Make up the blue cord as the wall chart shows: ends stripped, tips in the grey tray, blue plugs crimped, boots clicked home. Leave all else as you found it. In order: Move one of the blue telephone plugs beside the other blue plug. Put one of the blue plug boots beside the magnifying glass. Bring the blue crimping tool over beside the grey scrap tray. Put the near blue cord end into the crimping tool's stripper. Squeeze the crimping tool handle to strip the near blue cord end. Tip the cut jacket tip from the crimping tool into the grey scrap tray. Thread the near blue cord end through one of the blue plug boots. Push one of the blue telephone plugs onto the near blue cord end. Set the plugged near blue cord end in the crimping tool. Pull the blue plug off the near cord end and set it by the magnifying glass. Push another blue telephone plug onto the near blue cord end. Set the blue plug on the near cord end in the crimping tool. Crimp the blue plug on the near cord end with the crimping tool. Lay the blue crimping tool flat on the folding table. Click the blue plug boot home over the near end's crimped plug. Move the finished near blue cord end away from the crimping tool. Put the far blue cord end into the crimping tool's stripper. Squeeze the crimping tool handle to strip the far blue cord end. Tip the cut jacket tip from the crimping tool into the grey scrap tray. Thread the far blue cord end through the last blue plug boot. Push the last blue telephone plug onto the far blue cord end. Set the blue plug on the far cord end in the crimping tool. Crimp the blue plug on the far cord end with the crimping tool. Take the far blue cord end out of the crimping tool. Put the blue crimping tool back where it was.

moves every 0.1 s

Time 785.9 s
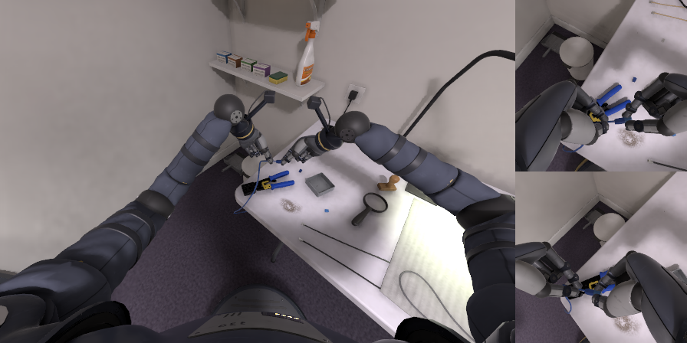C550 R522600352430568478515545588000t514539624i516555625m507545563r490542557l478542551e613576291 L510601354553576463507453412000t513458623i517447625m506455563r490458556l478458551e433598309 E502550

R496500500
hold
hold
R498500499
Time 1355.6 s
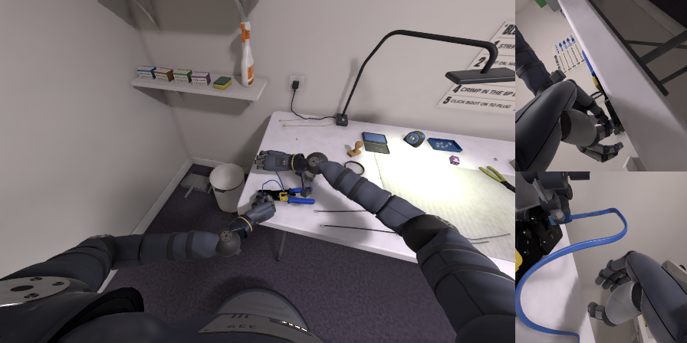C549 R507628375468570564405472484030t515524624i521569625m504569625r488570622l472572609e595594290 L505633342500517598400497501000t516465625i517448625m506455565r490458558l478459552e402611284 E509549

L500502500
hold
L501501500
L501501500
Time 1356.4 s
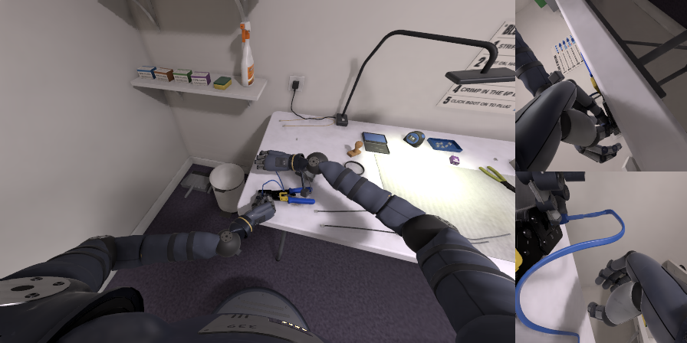C549 R507628375468570564405472484030t515524624i521569625m504569625r488570622l472572609e595594290 L505634342500517598400497501000t516465625i517448625m506455565r490458558l478459552e402611284 E509549

hold
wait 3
L500501500
hold
hold
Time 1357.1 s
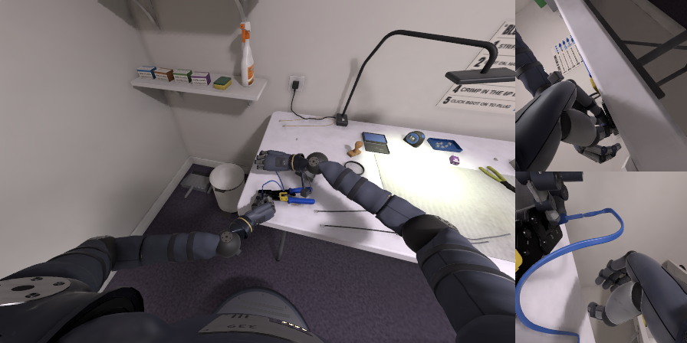C549 R507628375468570564405472484030t515524624i521569625m504569625r488570622l472572609e595594290 L505634342500517598400497501000t516465625i517448625m506455565r490458558l478459552e402611284 E509549

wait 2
L501500500t501496499i501503499
L501499500t501500500i500501500
L500499500t500501500i500498500
Lt500503500i499497500
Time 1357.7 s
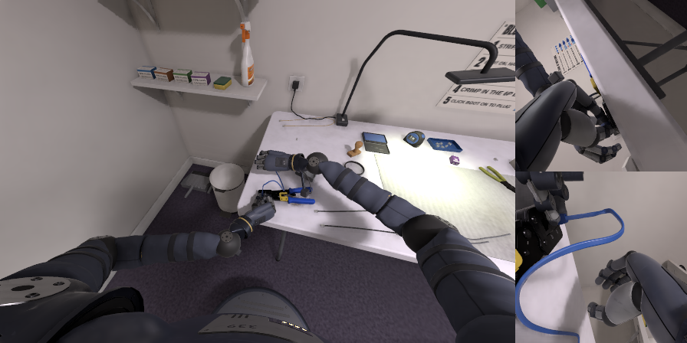C549 R507628375468570564405472484030t515524624i521569625m504569625r488570622l472572609e595594290 L505634342500517598400497501000t516467625i517447626m506455565r490458558l478459552e403611284 E509549

Lt500504500i499496500
Lt500507500i499491500m500500502r500500502l500500502
Lt500503499i499491500m500499503r500500503l500500503
Lm500501506r500500504l500500503
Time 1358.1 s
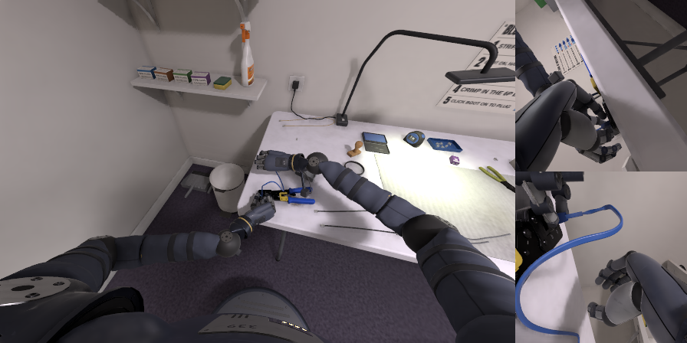C549 R507628375468570564405472484030t515524624i521569625m504569625r488570622l472572609e595594290 L505634342500517598400497501010t516472625i516439625m506455567r490458559l478459554e402611284 E509549

Lt499499499m500501505r500500503l501502504
R499500500 Lt499499500m500501504
L500499495r500500502l501501503
L500498490m500500502r500500502
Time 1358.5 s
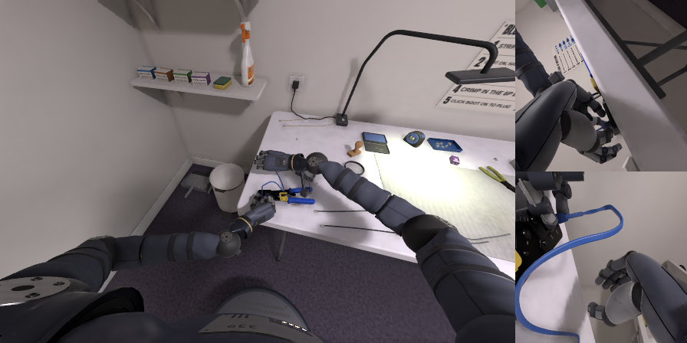C549 R507628375468570564405472484030t515524624i521569625m504569625r488570622l472572609e595594290 L505634341500517598400497501010t515471624i515436625m506456573r490458563l479461558e402612284 E509549

L500497486
L500496484499500500500r500501501
R501500499 L500493485493500500500r500501501
L500488487488500500500
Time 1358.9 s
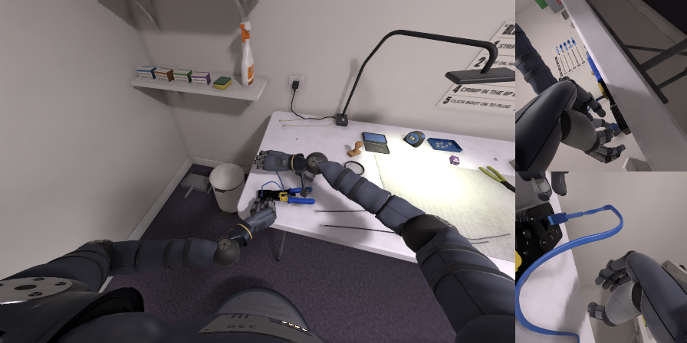C549 R507628375468570564405472484030t515524624i521569625m504569625r488570622l472572609e595594290 L505633336500519598400497501010t515471624i515436625m507456574r490459565l479461559e401612282 E509549

L500486488485500500500r500501501
L500486488484500500500
L500485488485500501500
L500486489486500501500
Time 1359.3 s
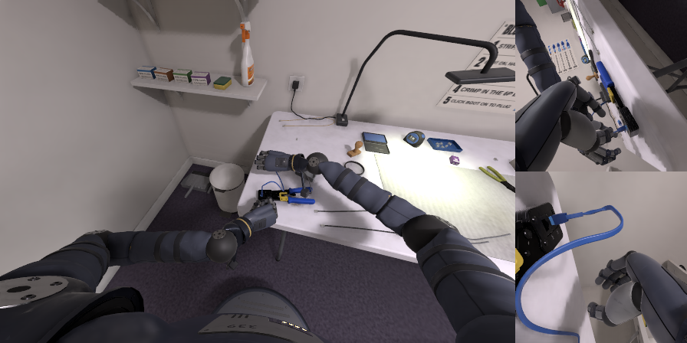C549 R507628375468570564405472484030t515524624i521569625m504569625r488570622l472572609e595594290 L505627330500543590400497502010t515471624i515436625m507456574r490460566l479461559e401608287 E509549

L500492493491500500500
hold
hold
hold
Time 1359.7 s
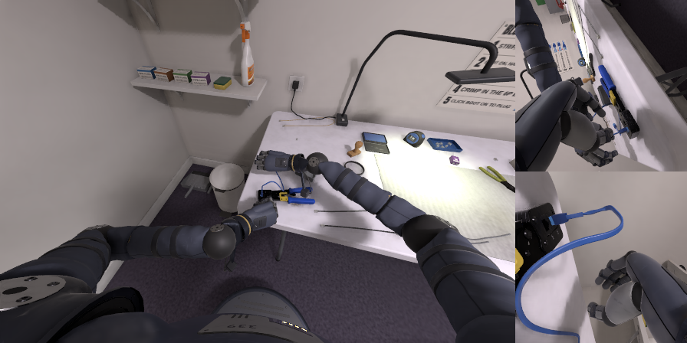C549 R507628375468570564405472484030t515524624i521569625m504569625r488570622l472572609e595594290 L505625328500550587400497502010t515471624i515436625m507456574r490460566l479461559e402607289 E509549

R507492499495504503500
R514485498491509506500
R518483496489512507500 L501500499
R519486494488512507500
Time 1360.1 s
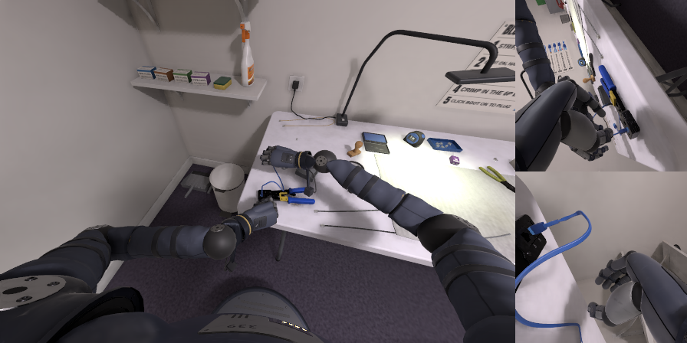C549 R513623374471576559407463501030t515524624i521569625m504569625r488570622l472572609e601590288 L505625328500550587400498502010t515471624i515436625m507456574r490460566l479461559e402607289 E509549

R519488493488512507500e522484492
R519490492489512507500e522482492
R520492490489511508500
R520493489488511508500 L500499500
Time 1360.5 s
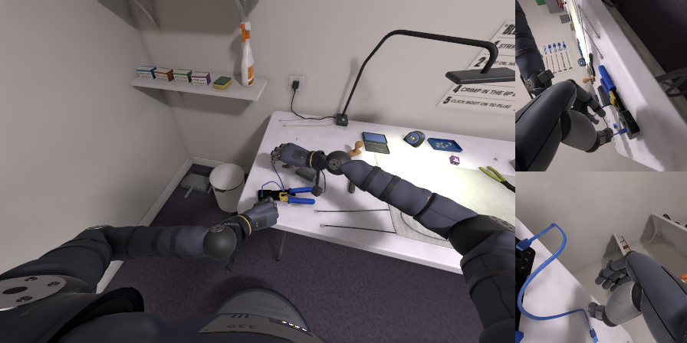C549 R522619369471582550414455524030t515524624i521569625m504569625r488570622l472572609e610583284 L505625328500550587400498502010t515471624i515436625m507456574r490460566l479461559e402607289 E509549

R520494489488512507500
R519494489488512507500
R519496487488512507500
R520497487488512507500
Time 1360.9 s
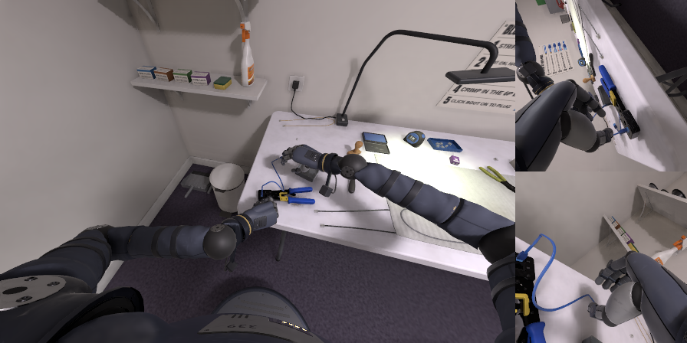C549 R531617364471587540425453547030t515524624i521569625m504569625r488570622l472572609e618579278 L505625328500550587400498502010t515471624i515436625m507456574r490460566l479461559e402607289 E509549

R520498487488511507500
R519498487489511507500
R518499486489512507500
R518500485488512508500
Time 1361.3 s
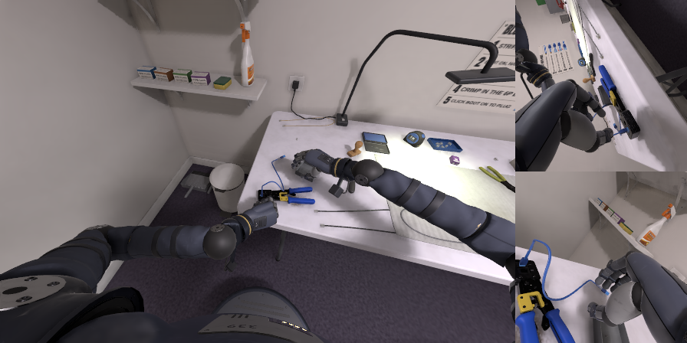C549 R539616357467589531441455567030t515524624i521569625m504569625r488570622l472572609e623579270 L505625328500550587400498502010t515471624i515436625m507456574r490460566l479461559e402607289 E509549

R518501485488512508500
R518502485488511507500
R518504485488511507500
R517505484489512507500
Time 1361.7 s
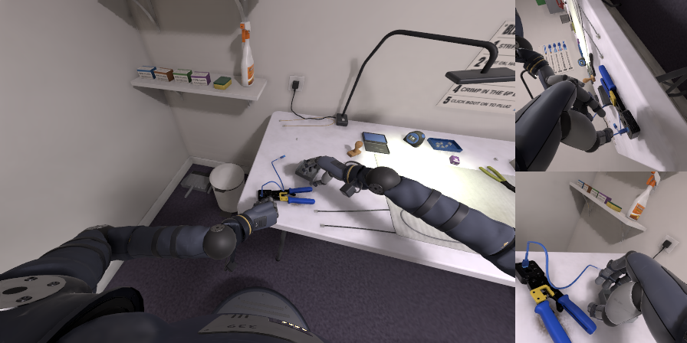C549 R547618350461590521459463583030t515524624i521569625m504569625r488570622l472572609e627579261 L505625328500550587400498502010t515471624i515436625m507456574r490460566l479461559e402607289 E509549

R516506483489512507500
R515507483488511507500
R514508484488511507500
R512511483488511507500
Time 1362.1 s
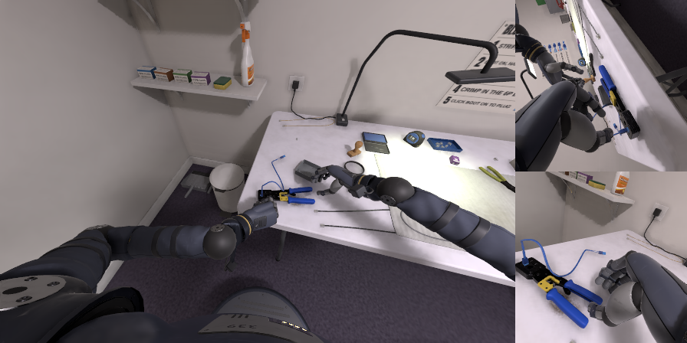C549 R553621343455588513478475594030t515524624i521569625m504569625r488570622l472572609e631579253 L505625328500550587400497502010t515471624i515436625m507456574r490460566l479461559e402607289 E509549

R509514483489512507500
R506514485489511506500
R503509491493506504500
hold
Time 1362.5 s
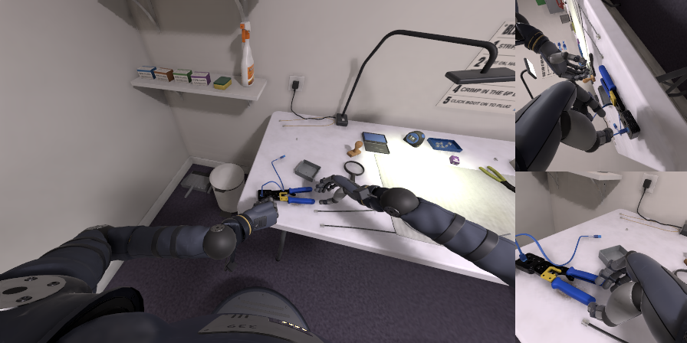C549 R555626337449586508491486599030t515524624i521569625m504569625r488570622l472572609e632579247 L505625328500550587400497502010t515471624i515436625m507456574r490460566l479461559e402607289 E509549

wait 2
Rt500499500i500502500m500499499
Rt499491502i499511502m500491494r500495497l501499500
Rt499479502i497524502m501478478r501481485l503486495
Rt500470499i495530498m502478463r502471464l507470479
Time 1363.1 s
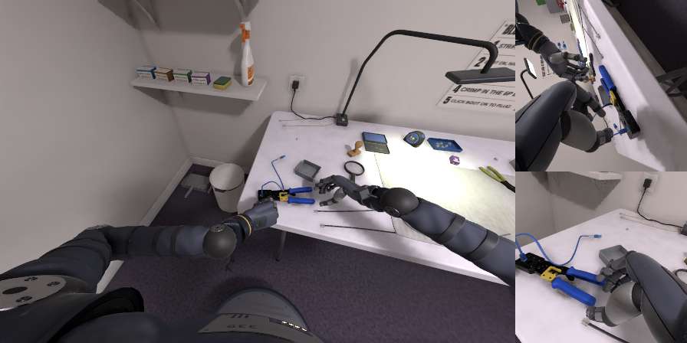C549 R555626337449586508491486599041t514514626i519583628m504557616r488560616l474567608e632579247 L505625328500550587400497502010t515471624i515436625m507456574r490460566l479461559e402607289 E509549

Rt501474497i496523496m502488463r502479455l506471462
Rm501498477r501492464l504486462
Rm500499489r501499485
Rm500499494r500500497l500500492
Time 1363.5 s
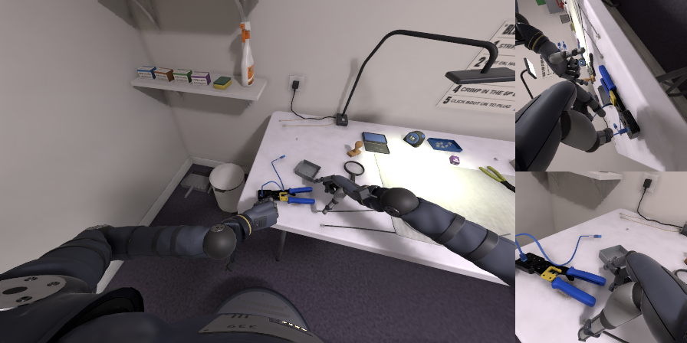C549 R555625337449586508491486599071t515489623i516605624m506545578r490539569l479539565e632579247 L505625328500550587400497502010t515471624i515436625m507456574r490460566l479461559e402607289 E509549

Rr500500498
Rt500502501i500498501r500501497l500500496
Rt500513501i500485502
Rt500515501i500483501
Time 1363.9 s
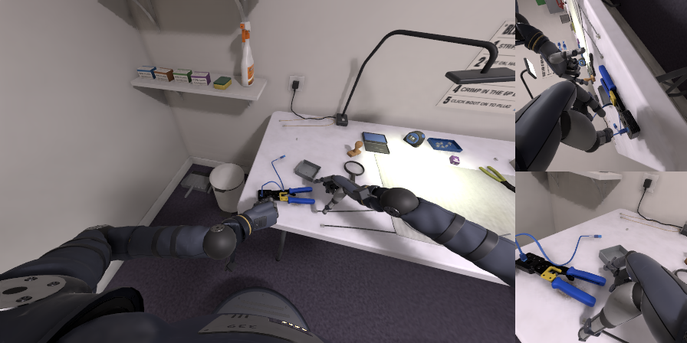C549 R555626337449586508491486599069t515489623i516604624m506544574r490540567l479539561e632579247 L505625328500550587400497502010t515471624i515436625m507456574r490460566l479461559e402607289 E509549

Ri499487500
Ri499489499
Ri500487500
Rt499502498i500487500
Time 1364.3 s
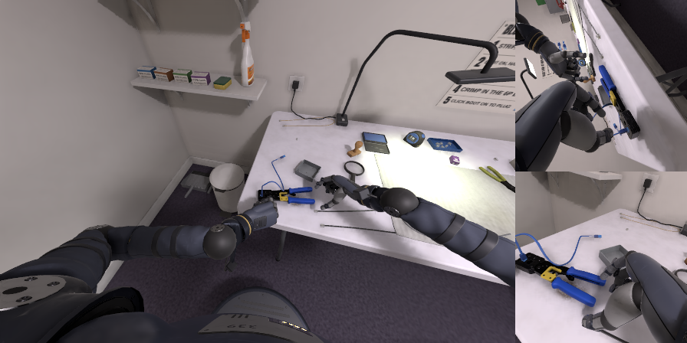C549 R555625337449586508491486599042t515504625i515581625m506544574r490540566l479539560e632579247 L505625328500550587400497502010t515471624i515436625m507456574r490460566l479461559e402607289 E509549

Rt499510499i500495500
Rt500512500i500495500
Rt500512500
Rt500502500i500499500
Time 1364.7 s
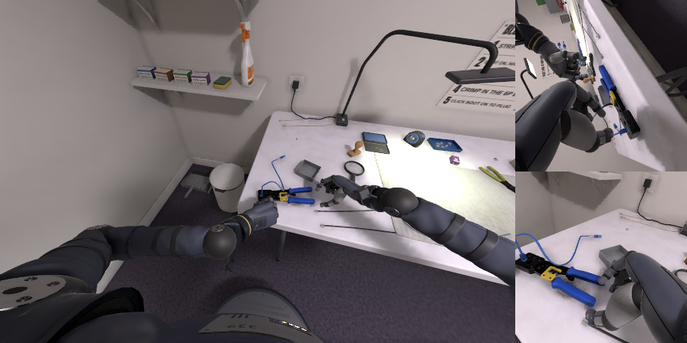C549 R555626337449586508491486599027t515516624i515573625m506544574r490540566l479539560e632579247 L505625328500550587400497502010t515471624i515436625m507456574r490460566l479461559e402607289 E509549

Rt501509499i501489498m500500499r500500499l500500499
Rt501503500i500499500m500500501r499500500
Rt500504500m500500501
Rt501511498i501492498m500500499r500500499
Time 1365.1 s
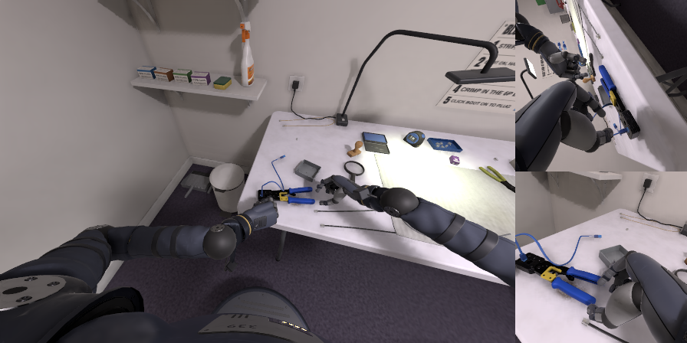C549 R555626337449586508491486599020t515521624i515570625m506544575r490540566l479539559e632579247 L505625328500550587400497502010t515471624i515436625m507456574r490460566l479461559e402607289 E509549

Rt502522494i503478493m500500497r500500497l501500497
Rt499498501i499504501m500500501r500501500l500500501
R497505500i498513503m500500502r500500501l500500501
R492513501r500500502
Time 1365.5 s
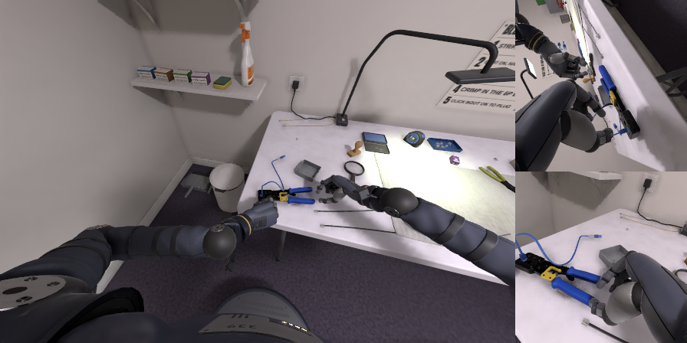C549 R555626338449586508491486599013t515527624i516567625m506544574r490540565l478539559e632580248 L505625328500550587400497502010t515471624i515436625m507456574r490460566l479461559e402607289 E509549

R492514501e496508505
Re498502503 Le500497503
hold
hold
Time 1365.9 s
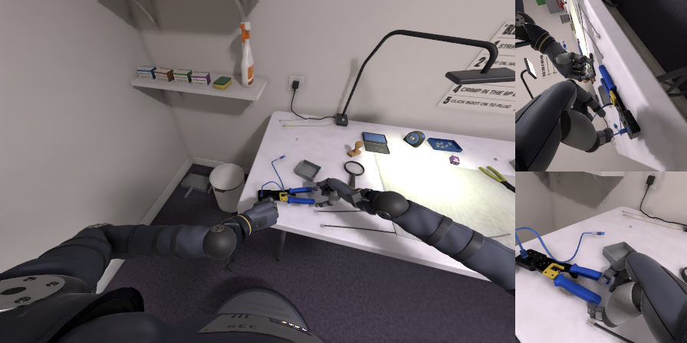C549 R553630338449586508491486599020t514522625i515571625m506544575r490540566l478539559e631582249 L505625328500550587400497502010t515471624i515436625m507456574r490460566l479461559e402607290 E509549

Rt501500500
hold
Lt502503500i501500500m499502500r500502500l501501500
Lt505512501i502506499m499501496r500500497l500500498
Lt504513501r500500497l500500497
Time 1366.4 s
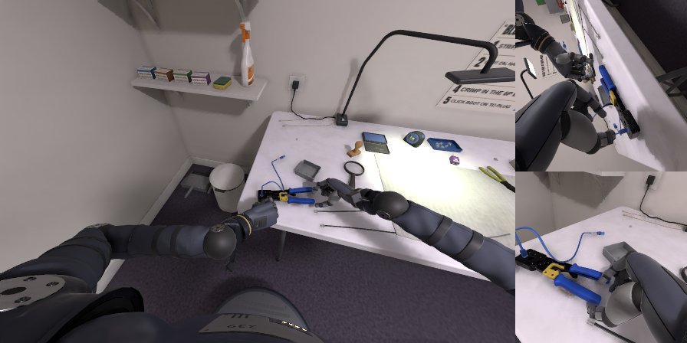C549 R553630338449586508491486599020t515522625i515571625m506544575r490540566l478539559e631582249 L505625328500550587400497502015t518478625i517439625m506457572r490460564l479461558e402607290 E509549

Lt504513500i502506498m500500496r500500497
Lt504512499i502506498m500500497r500501498l500501498
Lt504511499i502506498m500501497r500501498
Lt504507500i501506498m500501497r500501498l501501498
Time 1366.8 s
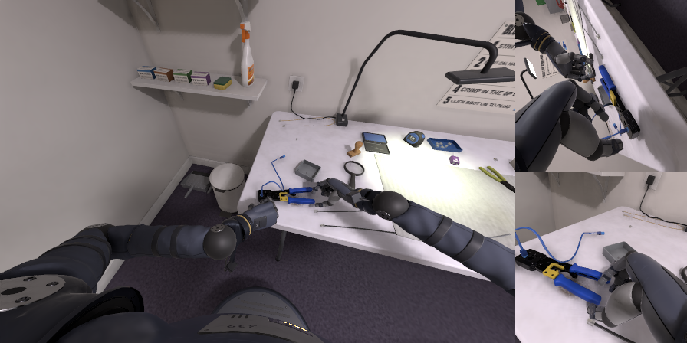C549 R553630338449586508491486599020t515522625i515571625m506544575r490540566l478539559e631582249 L505625328500550587400497502026t523493625i519447623m506458567r490461561l479462555e402607290 E509549

Lt504503500i501506498r500501498
Lt504501499i501506497m500501498r500501498
Lt504500499i501506497m500501498
Lt503500500i500506497
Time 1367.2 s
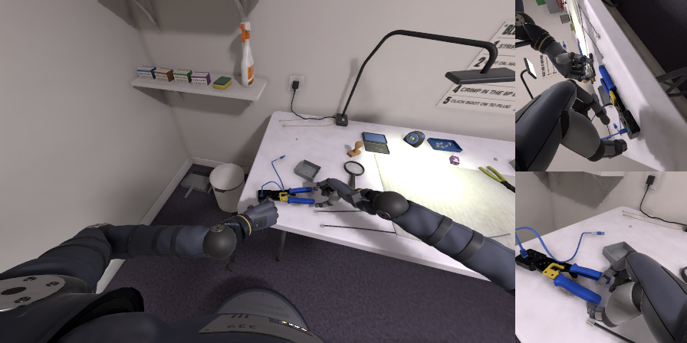C549 R553630338449586508491486599020t515522625i515571625m506544575r490540566l478539559e631582249 L505625328500550587400497502023t528495624i521455619m506459565r491463559l479462554e402607290 E509549

Lt503500500i500506497
Lt503500500i500506497
Lt503500500i500504497
R497504500 Li499503498
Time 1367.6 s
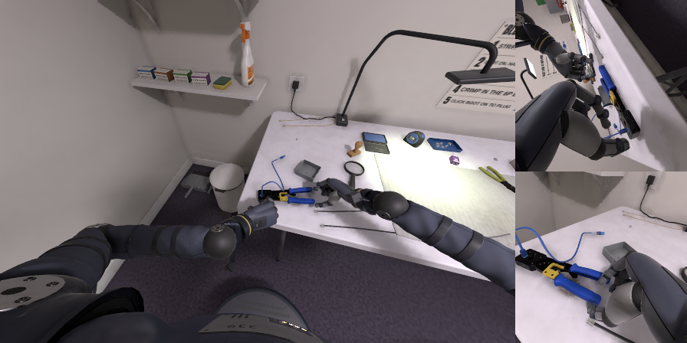C549 R553630338449586508491486599020t515522625i515571625m506544575r490540566l478539559e631582249 L505625328500550587400497502020t532495624i520461615m506459564r491463559l479462554e402607290 E509549

R494509501 Lt502501500i499502498
R492512502 Lt502501499
R492512501 Lt502501500i500501499
R493511501 Lt502501500i500501499
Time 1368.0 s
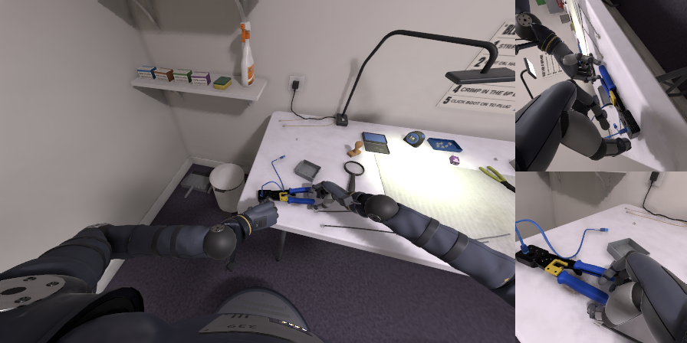C549 R549635338449586507491486599020t515522625i515571625m506544575r490540566l478539559e628586250 L505625328500550587400497502020t534496624i520463614m506459564r491463559l479462554e402607290 E509549

R495509501 Lt502500500i500501499
R497506500 Lt502500500i500501499
Lt502500500i500501499
Lt502500500
Lt502500499i500500499
Lt502500499i500500499
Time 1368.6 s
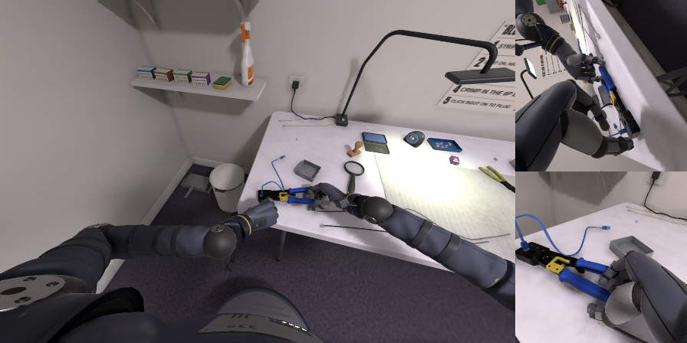C549 R548637338449586507491486599019t516523625i515571625m506544575r490540566l478539559e627588251 L505625328500550587400497502019t538496623i520465612m506459564r491463559l479462554e402607290 E509549

R499500500 Lt502499499i500500499
Rt499501499 Li500501498
Rt499505500i500496500 Lt502499500
Lt502500500i500501498
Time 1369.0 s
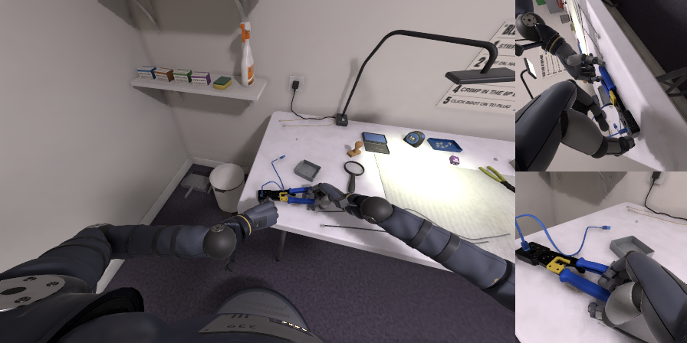C549 R548637338449586507491486599015t515526624i515569625m506544575r490540566l478539559e627588251 L505625328500550587400497502018t540495623i520466609m506459564r491463559l479462554e402607290 E509549

Rt500504500i500496500 Li500501498
Rt500504500i500496500 Lt502500499
Rt500504500i500496500 Li499501498
R500500500t500504500i500498500
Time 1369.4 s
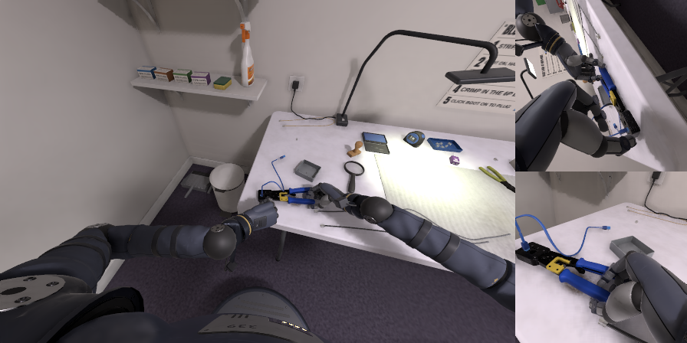C549 R548637338449586508491486599009t515531624i515566625m506544575r490540566l478539559e627588251 L505625328500550587400497502017t543495622i519467607m506459564r491463559l479462554e402607290 E509549

Rt500504500i500501500 Lt502500500i500501498
Rt500504500 Li500501498
Rt500504500 Li500501498
Rt500504500 Lt502500500i500501498
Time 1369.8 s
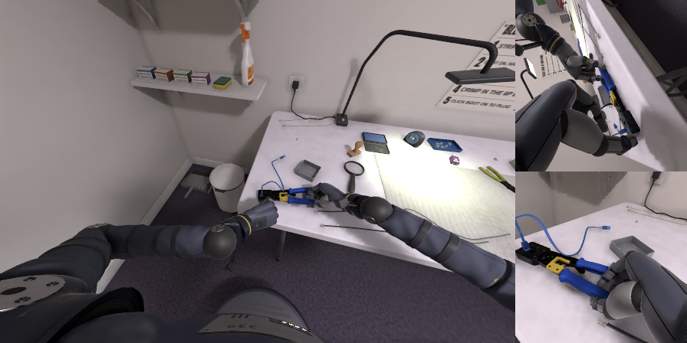C549 R548637338449586508491486599005t515535625i515567625m506544575r490540566l478539559e627588251 L505625328500550587400497502017t544495622i519468604m506459564r491463559l479462554e402607290 E509549

Rt500505500 Li500501498
Rt500504498i500495499m500500499 Lt501500499i500501498
Rt501510496i501488497m500500497r500500497l501501498 Lt501500499i500501498
Rt502516493i503481494 Lt501500499
Rm500500497r500500497l501500497 Lt502500500i500500499
Rt502517494m500500497r500500497l501500498 Li500500499
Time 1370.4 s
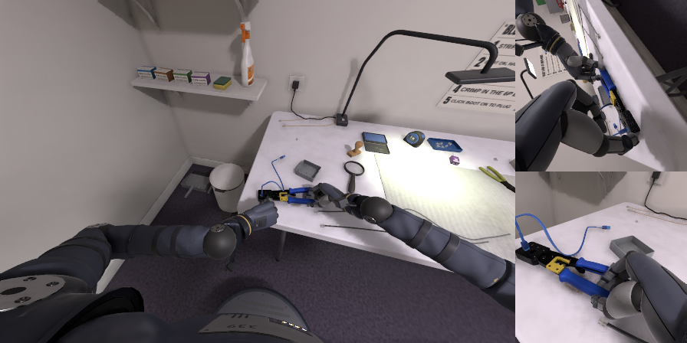C549 R548637338449586508491486599001t516538624i516564625m506544571r490540563l479539557e627588251 L505625328500550587400497502016t547495621i519469601m506459564r491463559l479462554e402607290 E509549

Rt501516494m500500497r500500497l500500498 Li500500499
Rm500500497r500500497l500500498 Lt502500499i500500498
Rm500500497r500500497l500500498
Li500501498
Rm500500497r500501498l500501498 Lt502500500i500501498
hold
Rm500500497r500501498l500501498 Li500500498
Lt502500499
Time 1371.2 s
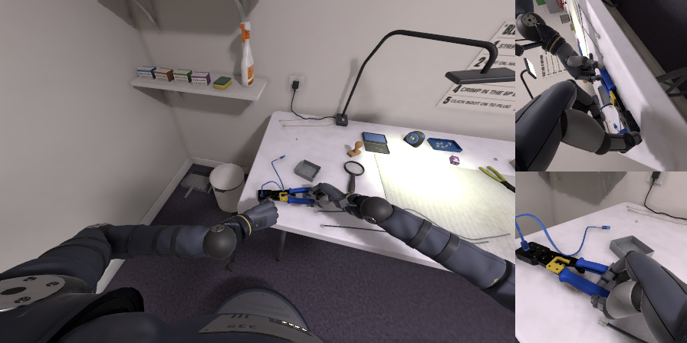C549 R548637338449586508491486599001t516538624i516564625m507544564r490541557l478541552e627588251 L505625328500550587400497502016t551495620i519470596m506459564r491463559l479462554e402607290 E509549

Li500500498
R500499501498500500500m500501499r500502499l500501499 Li500500498
R500498502496500500500 Lt502500499i500500498
R499496502493500499500 L499500500i500500498
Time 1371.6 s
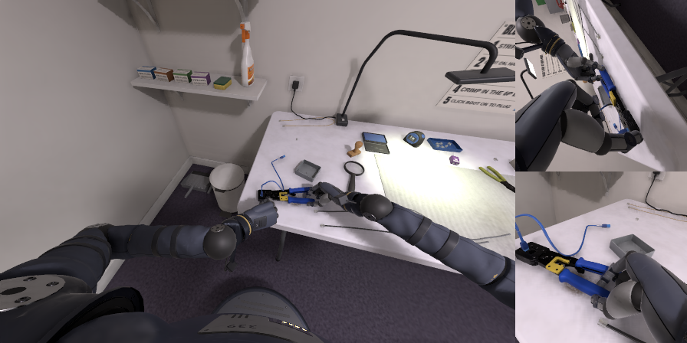C549 R548637339449586504491490599002t516538624i516564625m507545563r490542556l478542551e627587252 L505625328500550587400497502016t554495619i519470594m506459564r491463559l479462554e402607290 E509549

R500494502491500499500 L500500500i500500498
R500493504489500499500 Lt502500500i500500498
R500492505487500499500 Li500500498
R500492506486500498500 Li500500498
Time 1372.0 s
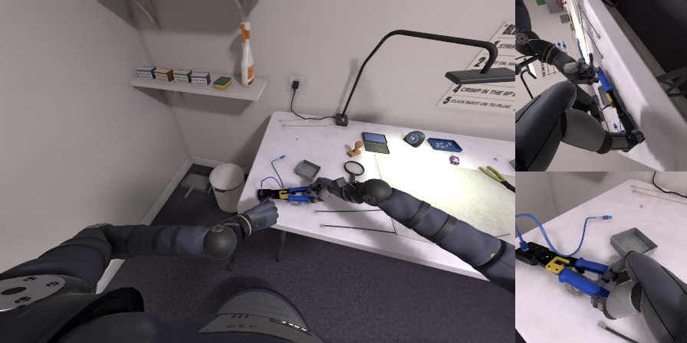C549 R548634340451586489492508599002t516538624i516564625m507545562r490543556l478542551e626585258 L505625328500550587400497502016t556495619i519470591m506459564r491463559l479462554e402607290 E509549

R500492507485500498500 Lt502500499i500500498
R499492507485500499500 Lt501500499i500500498
R499492508484500499500 Lt501500499i500500498
R499492509483499499500 Lt502499499i500500498
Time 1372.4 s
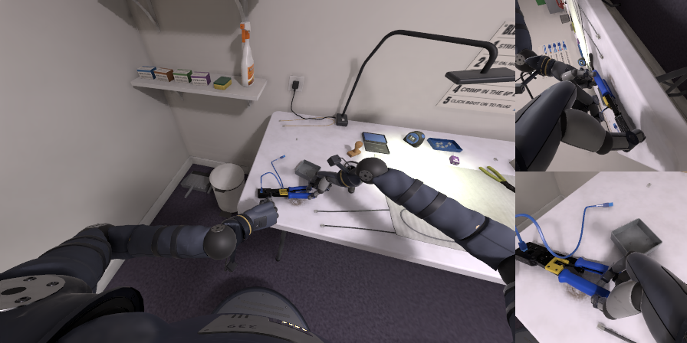C549 R548631343452582468492532594002t516538624i516564625m507545562r490543556l478542551e622583268 L505625328500550587400497502015t557495618i519470588m506459564r491463559l479462554e402607290 E509549

R499492510483499498500e486492528 Li500500498
R499494509484500499500e486492526 Li500500498
R500495509485502501500 Lt502500500i500500498
R500495509485503503500 Li500500498
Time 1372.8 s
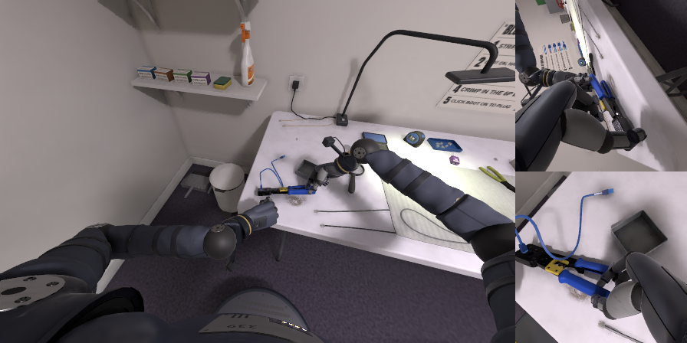C549 R548628346451572450493554584002t515538624i516564625m507545562r490543556l478542551e616581279 L505625328500550587400497502015t560495617i519470586m506459564r491463559l479462554e402607290 E509549

R501496509485503504500 Li500500498
R500497510485503504500 Lt501500499
R500498510486504503500 Lt501501499i500500498
R500498509486505503500 Lt501500499
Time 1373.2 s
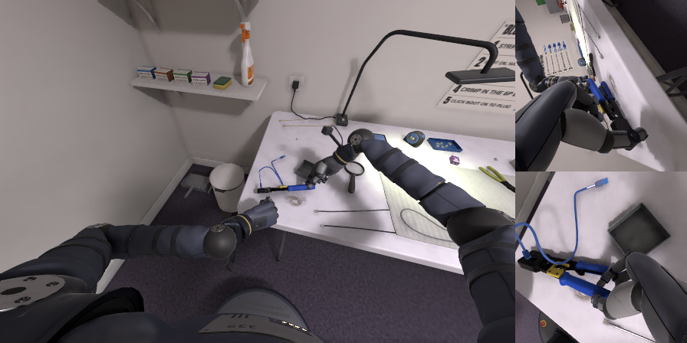C549 R547626350444556439494571570002t515538624i516564625m507545562r490543556l478542551e609580287 L505625328500550587400497502016t561495616i519470583m506459564r491463559l479462554e402607290 E509549

R500499509485505503500 Lt501499499i500499498
R500499509486504503500 Lt501499499
R500500508487504502500 Li500499498
R500500505491503501500 Lt502500500
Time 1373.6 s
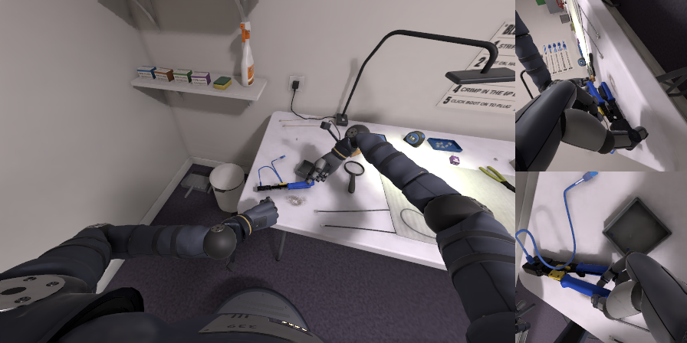C549 R547626353438540432495584554002t515538624i516564625m507545562r490543556l478542551e601580294 L505625328500550587400497502015t562494615i519469581m506459564r491463559l479462554e402607290 E509549

R500500502496502500500 Li500500498
Lt502500500i500500498
R500500500 Lt501500499
Lt501500499i500499498
R500500500500500501500 Lt501500499
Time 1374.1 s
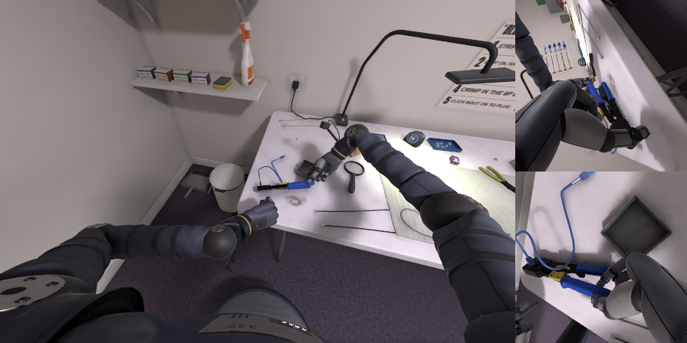C549 R547625353438539432496585553002t515538624i516564625m507545562r490543556l478542551e599580295 L505625328500550587400497502015t565494615i519469578m506459564r491463559l479462554e402607290 E509549

hold
Lt501499499i500499498
R500500502498501500500 Lt501499499
R500500504494502501500 Lt501499499
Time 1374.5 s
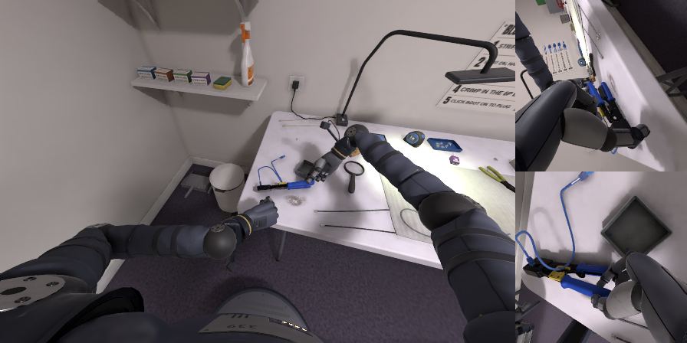C549 R547625354437537432496586551002t515538624i516564625m507545562r490543556l478542551e599580295 L505625328500550587400497502015t566493614i519468576m506459564r491463559l479462554e402607290 E509549

R500501506491503501500 Lt501499499i500499498
R500501507490504501500 Lt501499499
R500502506489504501500 Lt502499499
R500502506489504501500 Lt503499499i500499499
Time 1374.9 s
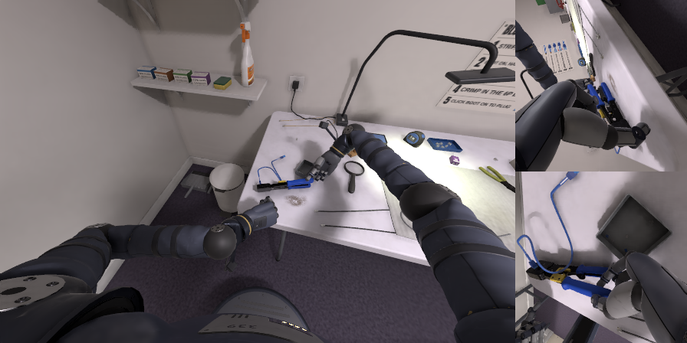C549 R547626356432525431496593537002t515538624i516564625m507545562r490543556l478542551e590578301 L505625328500550587400497502014t568492612i519467574m506459564r491463559l479462554e402607290 E509549

R500502506490504500500 Lt503500498i500499498
R500502505492503500500 Lt503501498
R500501503495502500500 Lt503502498i500499498
R500500502497502500500 Lt503501498
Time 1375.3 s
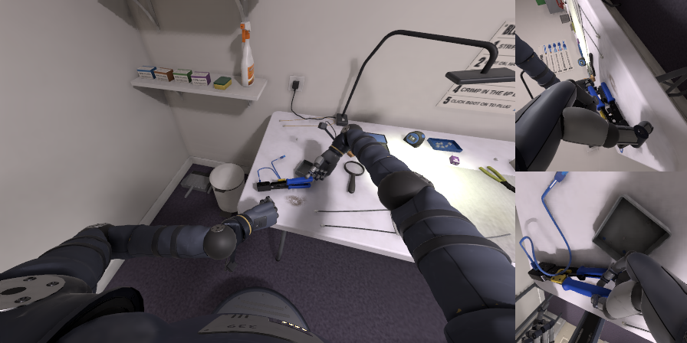C549 R547626358429517432498596527002t515538624i516564625m507545562r490543556l478542551e579575306 L505625328500550587400498502016t572493610i519465571m506459564r491463559l479462554e402607290 E509549

R500500501498501500500 Lt503501498
Lt503501498i500499499
R500500500 Lt503501498
Lt503500498i500499499
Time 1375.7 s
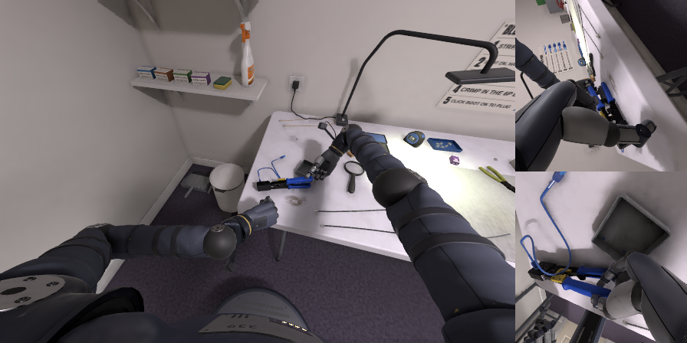C549 R547626358429517432498597526002t516538624i516564625m507545562r490543556l478542551e576574307 L505625328500550587400498502017t575494607i519464570m506459564r491463559l479462554e402607290 E509549

Lt503500498i500499498
L499500500t503500498
Lt501501500i501499499
L500500500t503500498i501499499
Lt503500498
